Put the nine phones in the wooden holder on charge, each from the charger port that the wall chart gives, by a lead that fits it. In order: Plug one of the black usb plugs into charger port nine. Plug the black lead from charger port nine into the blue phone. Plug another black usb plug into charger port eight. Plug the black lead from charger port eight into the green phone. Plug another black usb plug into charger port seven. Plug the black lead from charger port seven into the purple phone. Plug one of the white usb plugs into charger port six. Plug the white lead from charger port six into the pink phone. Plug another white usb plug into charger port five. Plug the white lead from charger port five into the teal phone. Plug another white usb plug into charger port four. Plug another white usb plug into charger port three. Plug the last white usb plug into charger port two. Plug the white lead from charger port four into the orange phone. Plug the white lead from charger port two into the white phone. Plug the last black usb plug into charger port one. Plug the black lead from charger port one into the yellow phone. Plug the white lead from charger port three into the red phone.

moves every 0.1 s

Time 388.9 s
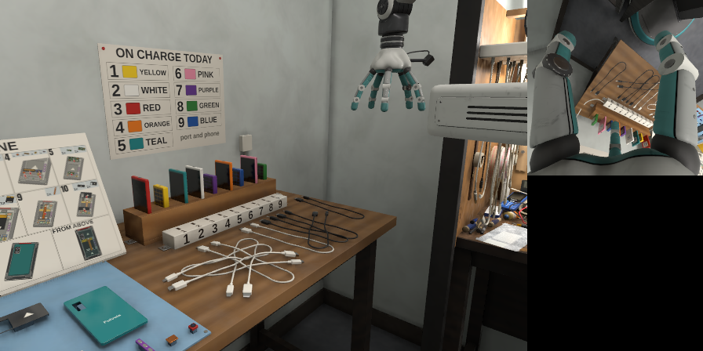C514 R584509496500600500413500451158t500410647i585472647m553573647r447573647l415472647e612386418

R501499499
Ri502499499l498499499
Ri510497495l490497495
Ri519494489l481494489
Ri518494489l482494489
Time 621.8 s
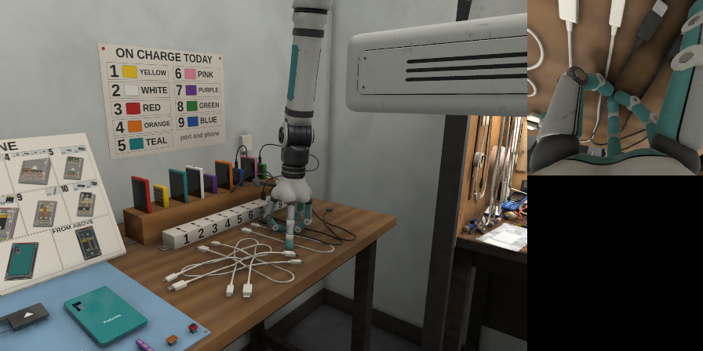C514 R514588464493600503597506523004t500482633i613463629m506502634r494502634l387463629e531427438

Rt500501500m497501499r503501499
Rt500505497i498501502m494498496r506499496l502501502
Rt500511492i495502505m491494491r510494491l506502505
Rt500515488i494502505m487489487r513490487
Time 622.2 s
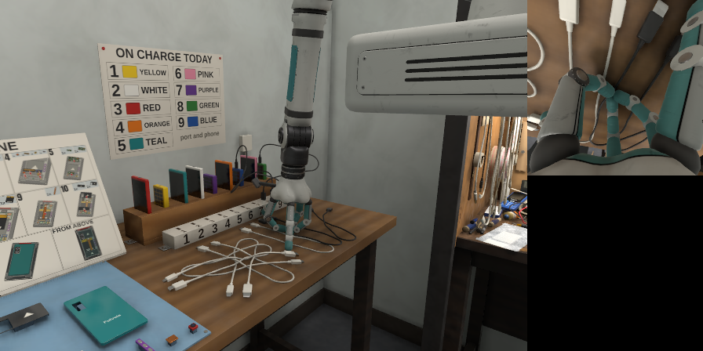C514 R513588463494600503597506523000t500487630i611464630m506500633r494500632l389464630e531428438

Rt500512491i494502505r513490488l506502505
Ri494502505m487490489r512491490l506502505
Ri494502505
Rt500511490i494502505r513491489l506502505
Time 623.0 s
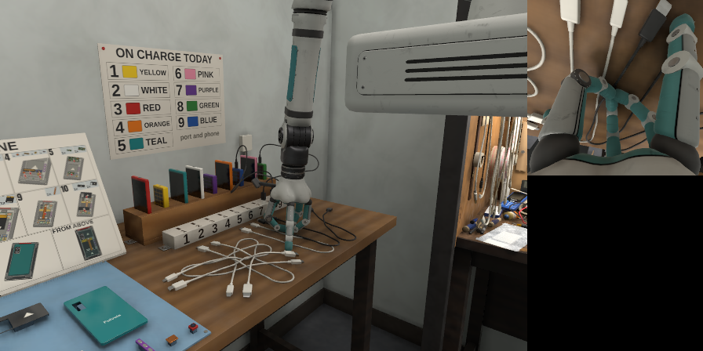C514 R513588463493600502597506523000t500488631i601467639m505498633r495498632l392465633e531428439

R501489500l506502505
R501486499i497501502l506502505
R501489498t500513489i501500499l506502504
R501493499m486490486r513491487l506502504
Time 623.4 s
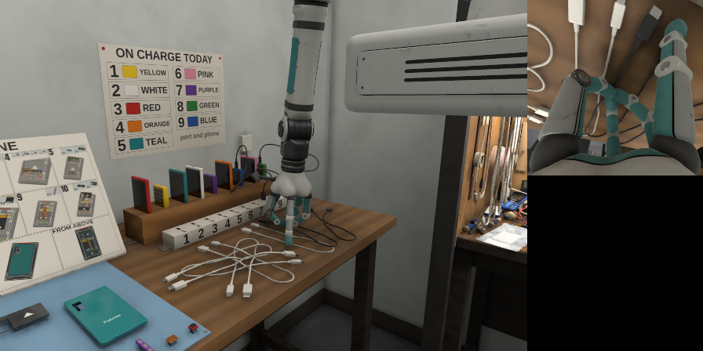C514 R513584463493600503597506523000t500488631i596469642m505498633r495498633l398467639e532423437

Rl503501502
Rl504501502
Rt500514488
hold
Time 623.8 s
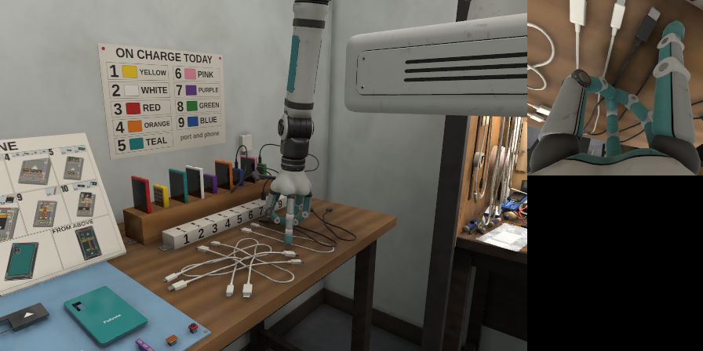C514 R513583463494600503597506523000t500488631i596469643m505498633r495498633l404469642e532423437

Rl504501502
Rl504501502
hold
Rl503501501
hold
Rl502501501
R503499499500499500500
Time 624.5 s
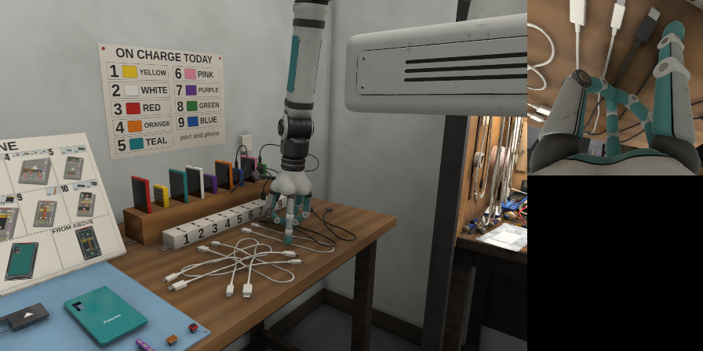C514 R513583463494600503597506523000t500488632i596469643m505498633r495498633l410471645e532423437

R515498495500493500500
R527497491500486500500
R531498489500484500500
R529499490500486500500r514490487
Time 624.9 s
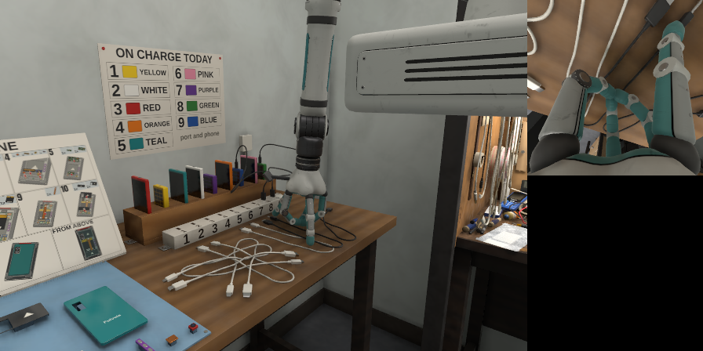C514 R523583460493600501591506540000t500488632i596469643m505498633r495498633l411471645e537421438

R525502491500487500500
R517506493500491500500
R508505496m487491487r513492488
hold
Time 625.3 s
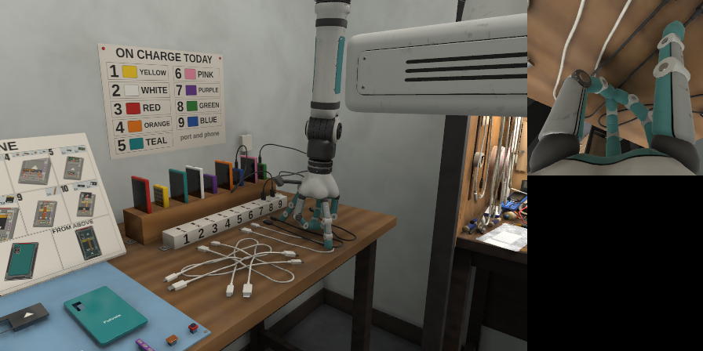C514 R529584458493600501587506549000t500488632i596469643m505498633r495498633l411471645e541421441

Rm486490485r514490486
hold
R502502499500499500500
R504507497500498500500
R504508497
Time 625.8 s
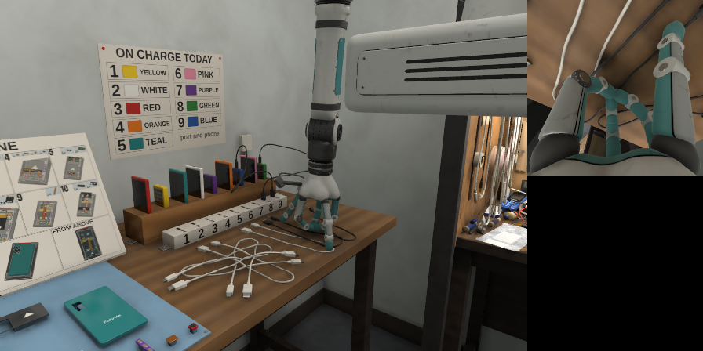C514 R530586457494600500586505550000t500488632i596469643m505498633r495498633l410470645e541423441

R503504498501499501500
hold
hold
hold
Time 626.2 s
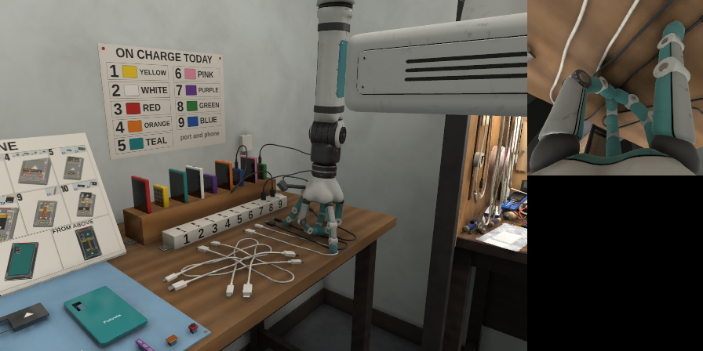C514 R531587455493600497586507551000t500488632i596469643m505498633r495498633l409467643e542423442

hold
hold
hold
R500499499500500500500
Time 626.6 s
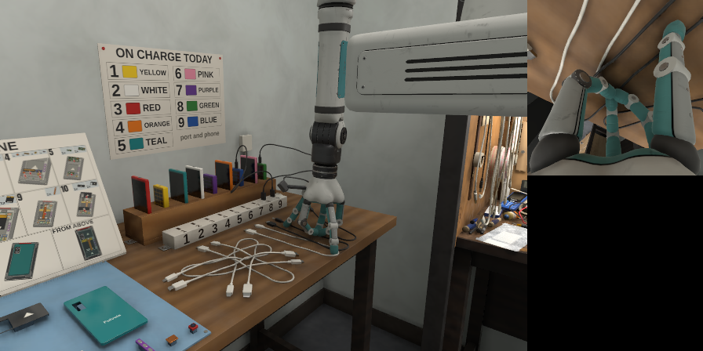C514 R532587454493600497586507550000t500488632i596469642m505498633r495498633l409467643e542424442

hold
Ri501499499
R498499506
hold
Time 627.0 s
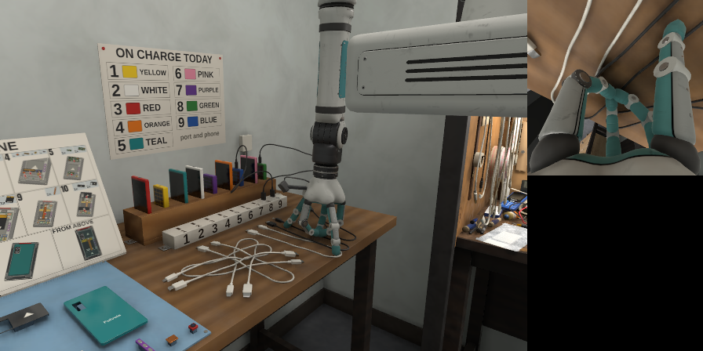C514 R532587453493600496586508550000t500488632i596469642m505498633r495498633l407469643e542424442

hold
Rm487491487r512492488
R501499499500500500500t500513488m488491487
Rr511492488
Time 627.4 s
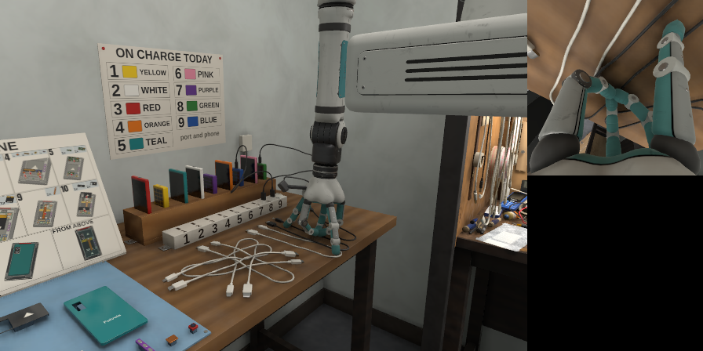C514 R532587453493600496586508550000t500488632i596469643m505498633r495498633l408470644e542423442

Rt500512488m489491487
Rr510492488
Rt500511488m490491487
Rt500510489i503499498m492493489r508493490l501501500
Rt500503494i508497494m498501495r502501495l495499497
Rt500495500i511496492m507513502r493513502l484495490
Rt500491502i516495488m510517503r490517503l481494487
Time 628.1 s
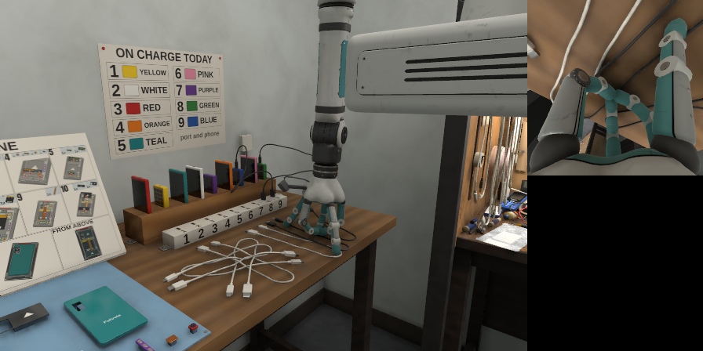C514 R532587453493600496586508550001t500488629i599468641m507501631r493500630l403469641e542423442

R500500500m509514502r491514502
Ri507498494m504508500r495508501l491497493
Rt500499501i504499497m500503499r500503500
Rt500501501i504499496
